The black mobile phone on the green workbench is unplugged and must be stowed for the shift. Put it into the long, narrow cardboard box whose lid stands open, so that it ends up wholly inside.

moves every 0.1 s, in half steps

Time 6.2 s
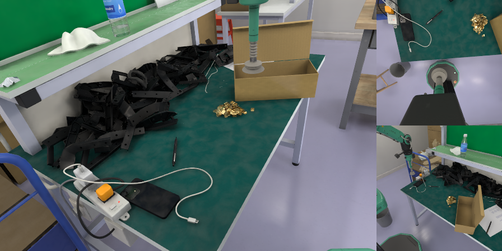C535 R527555375500600500556500583040e588448340

R502500502
R494508499
R480520494502500502500
R463538489
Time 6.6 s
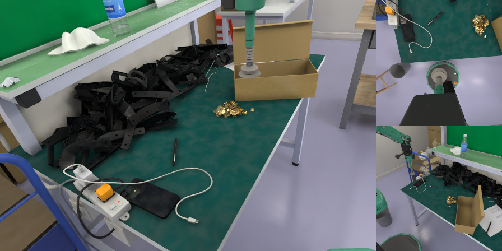C535 R524557374499600501556499583040e586449340

R447556483504500502500
R434570480506500503500
R428576477506500503500
R424578477506500505500
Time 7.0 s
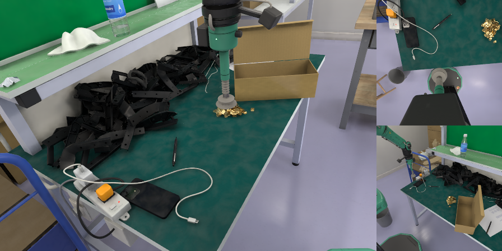C535 R510572369499600505556497583040e573456342

R424578477506500505500
R424578477506500505500
R424578477505500507500
R424578477505500507500
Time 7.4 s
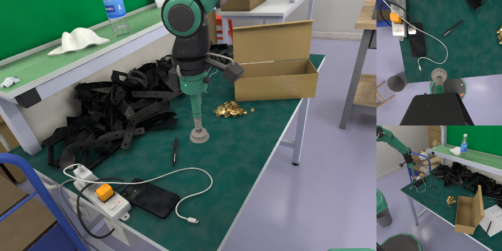C535 R493589364497600509556494583040e557469342

R424578477505500507500
R424578477508500505500
R424576477508500505500
R428574477506498505500
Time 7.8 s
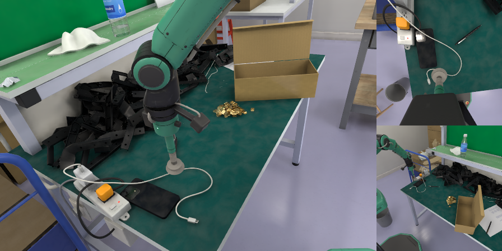C535 R477606359496599513556491582040e543487339

R436566480505498507500
R449552485
R465534491
R480518494502500504500
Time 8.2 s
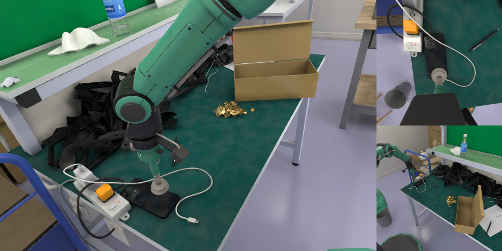C535 R467617356494599515556491583040e536503337

R492506497
hold
hold
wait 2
R504496502
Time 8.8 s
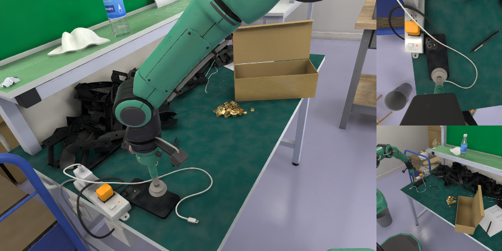C535 R466617356493598516556491582040e536504336

hold
R504496502
hold
hold
R504500500
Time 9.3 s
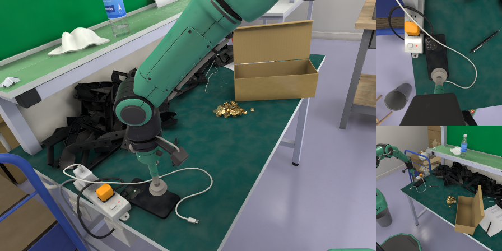C535 R466617356493598516556491582040e536504337

R502512500
R500526502
R500536504
R498540504
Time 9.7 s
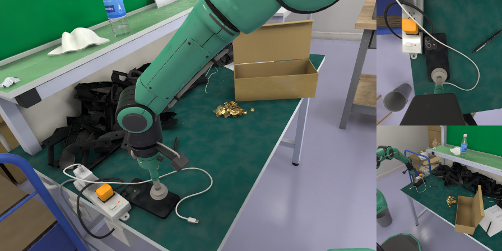C535 R466621357493598516556491582040e535508337

R498542502
R498538502
R499528506
R499518510
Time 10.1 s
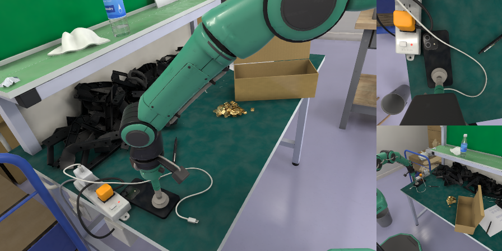C535 R465630357493598516556491582040e534516337

R499512510
R499508506500500500460
R502508502
R502506502
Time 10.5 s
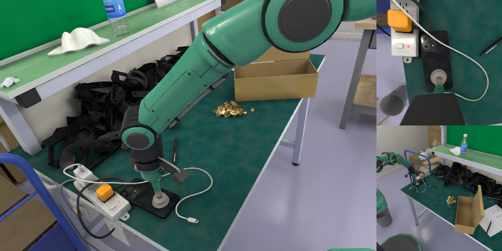C535 R464632359493599516556491582000e534519338

hold
hold
hold
hold
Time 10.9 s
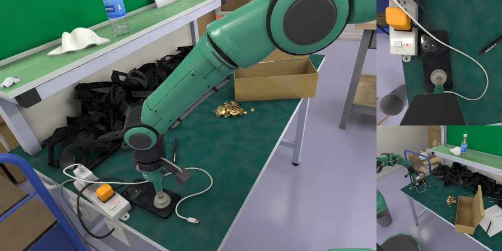C535 R465632359493599516556491582000e534521338

R492492503
R492480503
R492470503
R500470500
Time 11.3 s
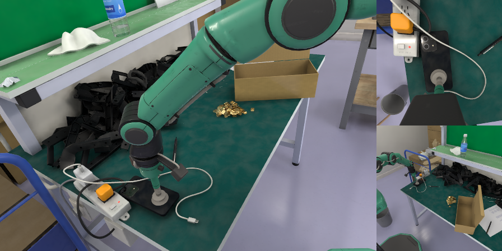C535 R464629359493599515556491583000e534518338

R523480488
R543488474
R559490467
R565486470502500500500
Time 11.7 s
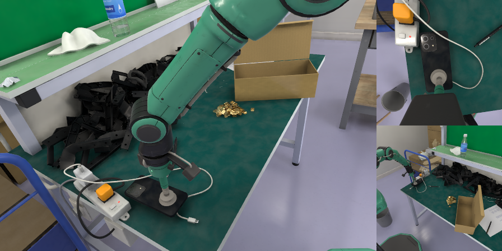C535 R472626354493599516556491583000e536507336

R559472487
R550458503
R535460511
R523472510
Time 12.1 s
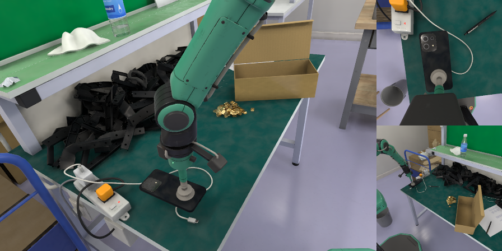C535 R483619353493598516556491583000e541494335

R509486507
hold
hold
R498500504
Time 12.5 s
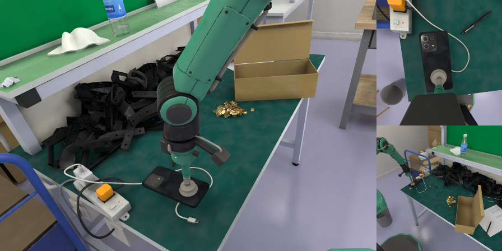C535 R485617354493599516556491583000e542492336

hold
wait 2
R496502504502500502500
hold
hold
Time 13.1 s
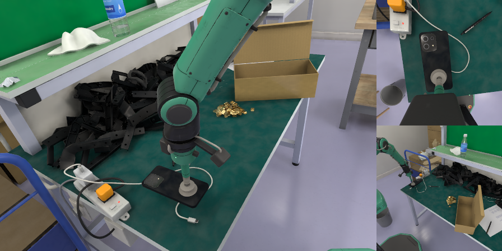C535 R484617354493598516556491583000e542492336

hold
R500500504
R509496515
R523494532502498500500
R539488554502494500500
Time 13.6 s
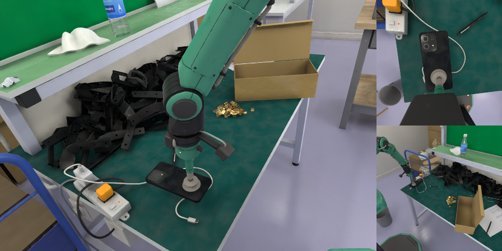C535 R486617357493598516555491583000e543491338

R554486569502492500500
R561482580500492500500
R567482584500492500500
R566480588502492500500
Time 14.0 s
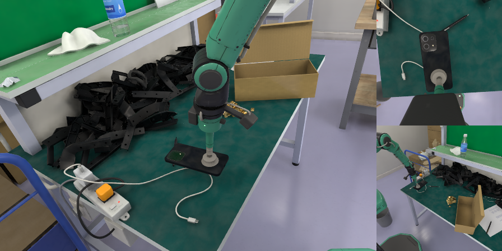C535 R501613375491599515550491586000e550483347

R568482589502492500500
R568482587502490498500
R568482589502490500500
R566482588502492500500
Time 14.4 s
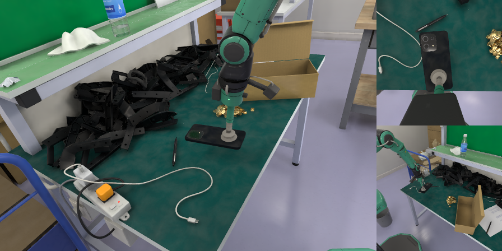C535 R514610390491599514544491589000e559478357

R568482591502492500500
R568480591502490500500
R570482589502490500500
R570482589502492500500
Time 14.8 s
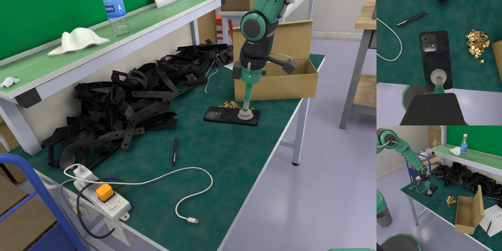C535 R531606410490599513537491592000e568475367

R568482591502492500500
R566480590502490500500
R566482588502490500500
R568484589504492500500
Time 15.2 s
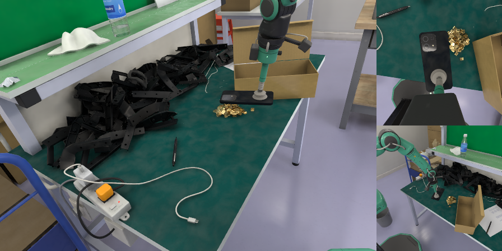C535 R545602429489599513531491595000e578474376

R570486589502492500500
R568488589502492500500
R568490591502492500500
R568492591504494500500
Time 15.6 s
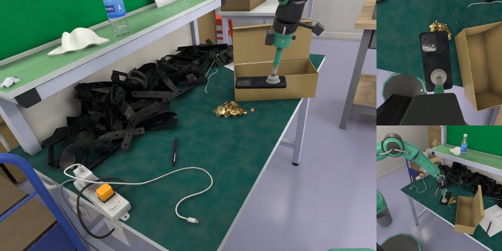C535 R558599445488599512526491596000e587477384

R568494589502494500500
R568496589502494500500
R568498591502494502500
R568502591502494502500
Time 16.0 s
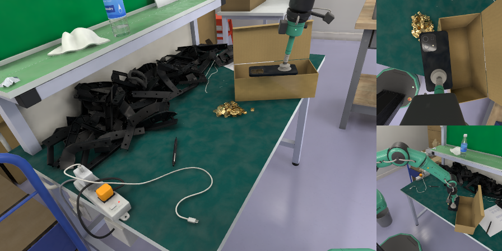C535 R575598465488599512521491597000e595485393

R568504589
R565506584504496500500
R555506575
R539506556
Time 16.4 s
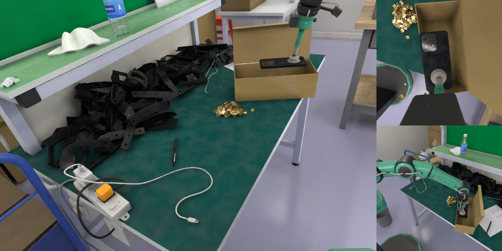C535 R587599480488599512518490598000e602498401

R527504539502498502500
R512502521
hold
hold
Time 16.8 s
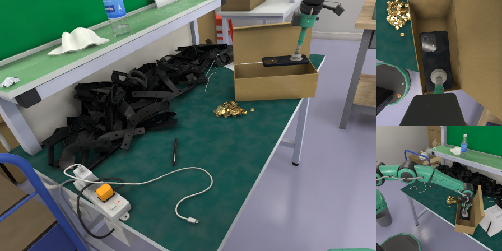C535 R590599484487598512517490598000e604503403

hold
hold
R500502504
R499502506
R499502506
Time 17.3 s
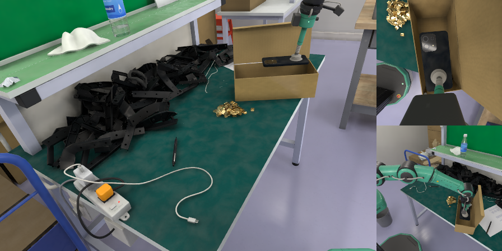C535 R590600484487598512517490598000e604504403

hold
hold
R500518504
R502540504
R502566504
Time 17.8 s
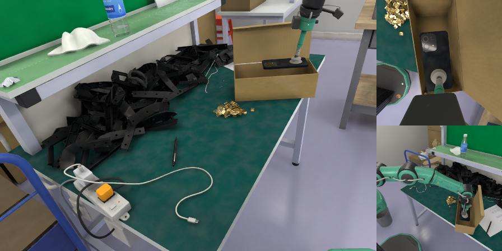C535 R590603484487598512517490598000e604507404

R499578506
R498590504
R497586506
R499574506
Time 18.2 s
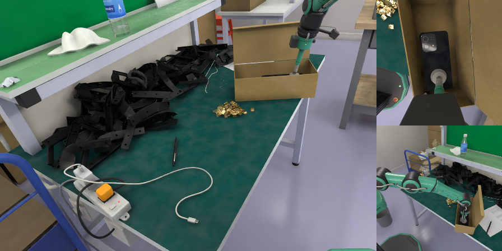C535 R590621484487598512517491598000e604521405

R499558506
R500542504
R499526506
R499512506
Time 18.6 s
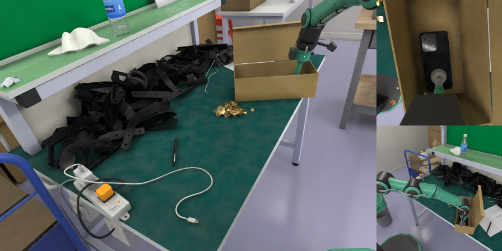C535 R591630484487598512517490598000e604530405

hold
hold
R499502506498500500530
hold
